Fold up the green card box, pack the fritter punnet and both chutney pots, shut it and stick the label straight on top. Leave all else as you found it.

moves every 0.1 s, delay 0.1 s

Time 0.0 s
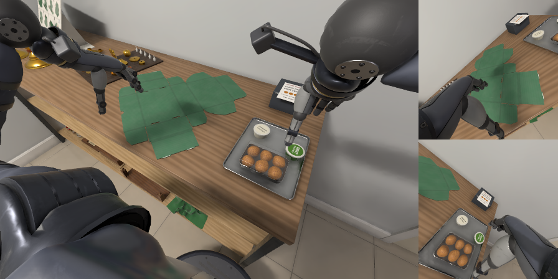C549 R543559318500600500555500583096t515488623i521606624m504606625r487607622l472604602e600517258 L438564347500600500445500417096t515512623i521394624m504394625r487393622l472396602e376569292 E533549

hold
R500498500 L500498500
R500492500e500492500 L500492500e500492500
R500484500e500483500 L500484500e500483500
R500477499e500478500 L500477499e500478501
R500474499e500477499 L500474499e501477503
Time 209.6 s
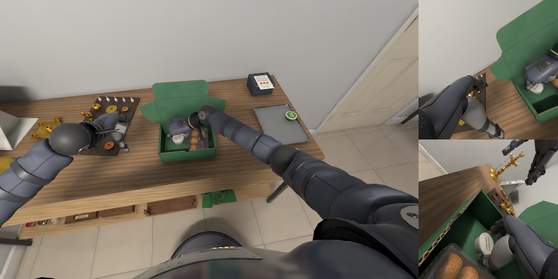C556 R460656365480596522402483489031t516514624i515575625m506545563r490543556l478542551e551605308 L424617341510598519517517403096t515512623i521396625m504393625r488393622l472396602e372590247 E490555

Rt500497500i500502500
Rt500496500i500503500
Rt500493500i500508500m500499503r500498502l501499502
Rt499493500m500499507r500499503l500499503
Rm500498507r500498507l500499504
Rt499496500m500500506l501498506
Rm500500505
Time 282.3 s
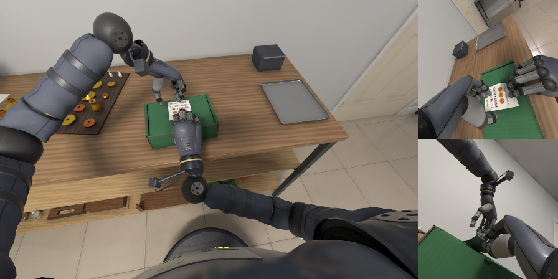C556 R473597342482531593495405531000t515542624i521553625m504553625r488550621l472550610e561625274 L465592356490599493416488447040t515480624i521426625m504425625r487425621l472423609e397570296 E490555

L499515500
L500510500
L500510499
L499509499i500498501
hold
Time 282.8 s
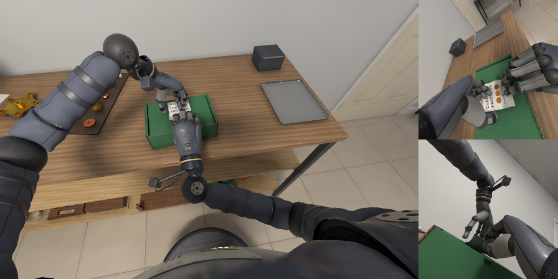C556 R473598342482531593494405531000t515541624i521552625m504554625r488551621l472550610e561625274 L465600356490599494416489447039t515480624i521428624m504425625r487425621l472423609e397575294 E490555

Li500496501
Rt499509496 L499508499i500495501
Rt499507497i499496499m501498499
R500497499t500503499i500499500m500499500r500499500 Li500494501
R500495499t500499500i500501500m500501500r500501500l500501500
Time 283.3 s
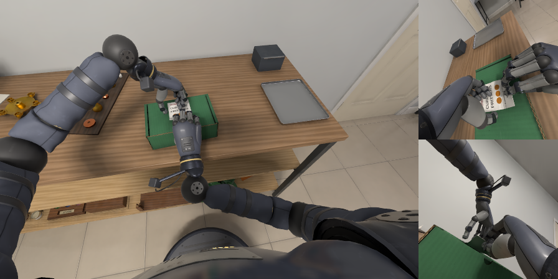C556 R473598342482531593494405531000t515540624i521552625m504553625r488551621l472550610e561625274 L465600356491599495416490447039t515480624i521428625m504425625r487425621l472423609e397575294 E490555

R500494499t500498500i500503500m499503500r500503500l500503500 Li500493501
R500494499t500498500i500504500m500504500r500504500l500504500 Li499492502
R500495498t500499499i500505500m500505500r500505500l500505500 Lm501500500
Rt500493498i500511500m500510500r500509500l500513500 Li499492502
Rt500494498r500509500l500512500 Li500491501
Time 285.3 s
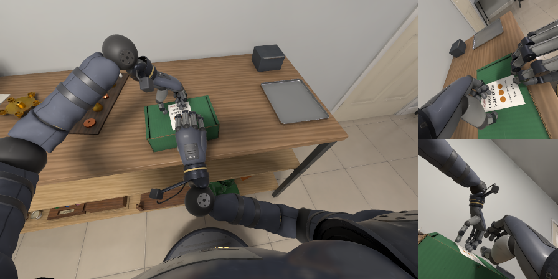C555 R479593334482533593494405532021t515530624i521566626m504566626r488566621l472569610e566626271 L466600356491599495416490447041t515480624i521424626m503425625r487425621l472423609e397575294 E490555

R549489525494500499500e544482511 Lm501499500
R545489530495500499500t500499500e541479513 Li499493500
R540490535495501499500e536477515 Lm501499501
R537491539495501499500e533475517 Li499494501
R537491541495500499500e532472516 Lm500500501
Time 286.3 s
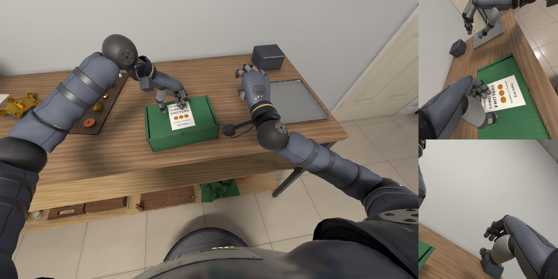C556 R521582367483550585491413549024t515527625i521566626m504566626r488566621l472569610e603602283 L465600356491599495416490447041t515480624i521423626m504426626r487425621l472423609e397575294 E490555

Li500498500
R499501501 Li500499500m500499500
hold
R499502502 Li500500501
R498502502
Li500501500
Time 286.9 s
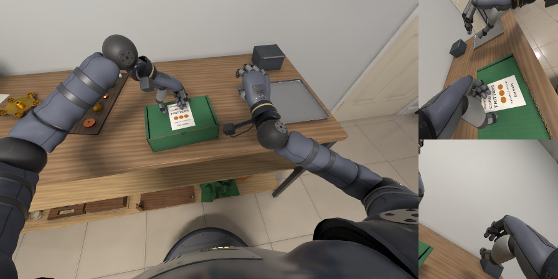C556 R521583368484550585491413549024t515527625i521566626m504566626r488566621l472569610e602602283 L465600356491599495416490447041t515480624i521423626m504426625r487425621l472423609e397575294 E490555

Lm500501500
Li500501500
hold
Rt500492500i500508500m500507500r500508500l500508500 L498504499i500501500
Rt500484500i500516500m500516500r500513501l500515500 L498498497i500502500
Rt500477500i500523500m500521500r500519501l500519500 L501494490
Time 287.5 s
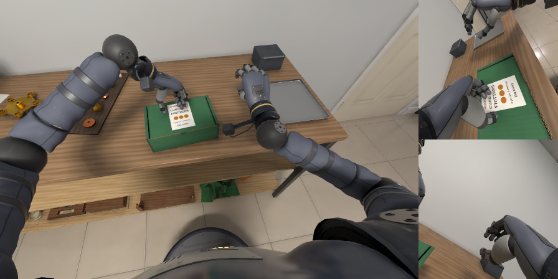C556 R521583368484550585491413549026t515526625i521567626m504568626r488568621l472570610e602602283 L465600356491599495416489447041t515480624i521423626m504426625r487425621l472423609e397575294 E490555

R500500500t500474500i500526500m500524500r500525500l500520497 L505493478
Rt500474498i500525498m500525500r500524500l501517495 L508495469500499500500
Rm500519500r500518499l500515493 L508497467e489501491
Rr500510499 L506502474
Rr500505499 L503511487
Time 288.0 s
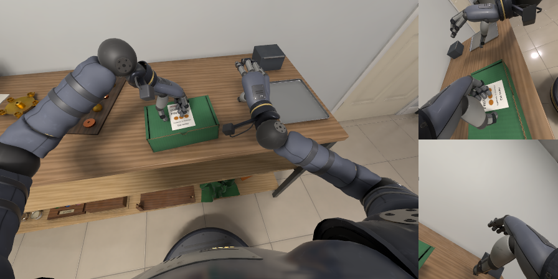C556 R521583368484550585491413549096t515490624i521604625m504603626r487601622l472599605e602602283 L468597344490599494417488446040t515480624i521426626m504426625r487425621l472423609e393575291 E490555

Rr500503500 L502514496
hold
Li500499500m500498500
hold
Li500498500
hold
Lm500498501
Li501498501
Li501497501
R501499500 Lm500497501
hold
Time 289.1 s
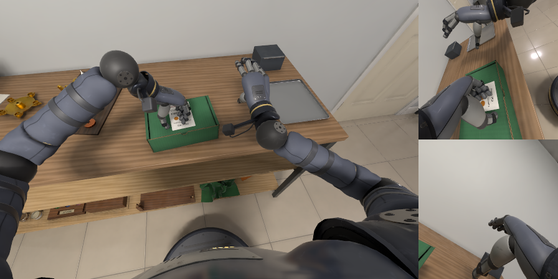C556 R521583368484550585491413549096t515487623i521606624m504606626r487607622l472602604e602602283 L469601340491599494417489446039t515480624i521427625m504426625r487425621l472423609e392577289 E490555

hold
hold
L494486499500497501500t500506500i500490500m500491501r500494500l500494500
L487471498501494500500t500515500i500480499m500481500r500486500l500486500
L476470497503489498500t500522500i500477499m500477499r500478500l500480497
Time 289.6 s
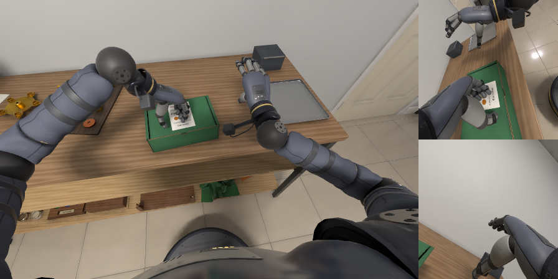C556 R521583367484550585491414550096t515487623i521606624m504606626r487607622l472602604e602602282 L467596340491599494418489443048t515483624i521420626m504421626r487422621l472420609e391576289 E490555

L466482494504485497500t500526499i500477499m500477499r500477500l500480493
L460488493505482496500m500485500l500489495
L460489494505482496500m500492500r500492500l500493496
L461488494505482496500t500503499r500495500l500496498
L461488494505482496500
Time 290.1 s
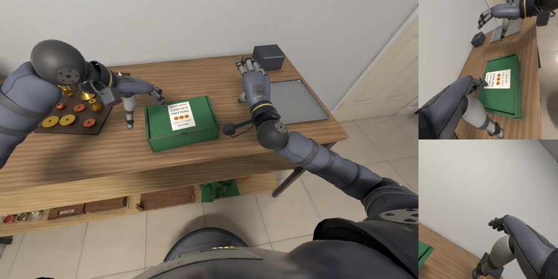C556 R521583368484550585491414549096t515487623i521606624m504606626r487607622l472602604e603602282 L449587337498600501438500421096t515512623i521394624m504394625r487396622l473399604e378573277 E490555

L461488494506482496500
L461489493505482497500
L461489493505482497500
L464489495505483497500
L478493497503490498500
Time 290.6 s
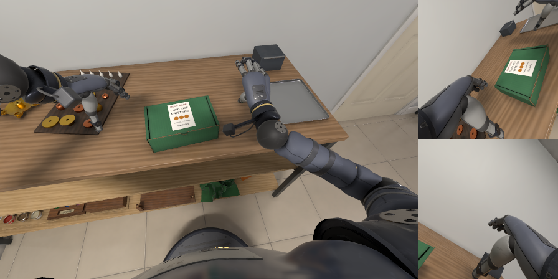C556 R521583368484550585491414549096t515487623i521606624m504606626r487607622l472602604e602602282 L428581334503599512469512406096t515512623i521394624m504394625r487393622l472396602e366569257 E490555

hold
L500501500
L501501500500500500500
L500500500
hold
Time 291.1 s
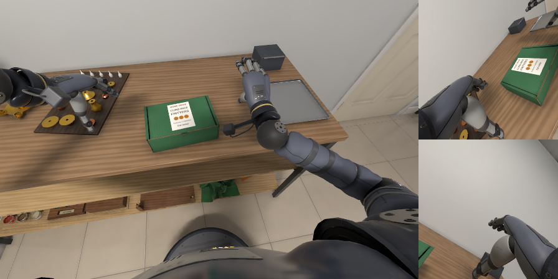C556 R521583368484550585491414549096t515487623i521606624m504606626r487607622l472602604e602602282 L424580334504599514474514404096t515512623i521394624m504394625r487393622l472396602e363567252 E490555

hold
hold
hold
hold
hold
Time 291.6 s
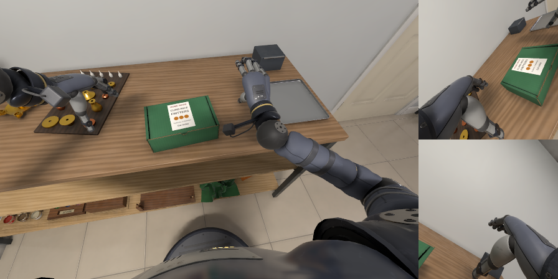C556 R521583368484550585491414549096t515487623i521606624m504606626r487607622l472602604e602602282 L424580334504599514474514404096t515512623i521394624m504394625r487393622l472396602e363567252 E490555

hold
hold
hold
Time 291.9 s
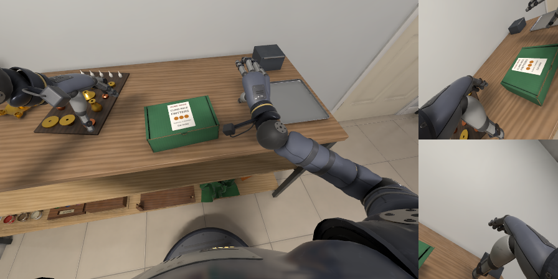C556 R521583368484550585491414549096t515487623i521606624m504606626r487607622l472602604e602602282 L424580334504599514474514404096t515512623i521394624m504394625r487393622l472396602e363567252 E490555

hold
hold
hold
hold
hold
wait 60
done
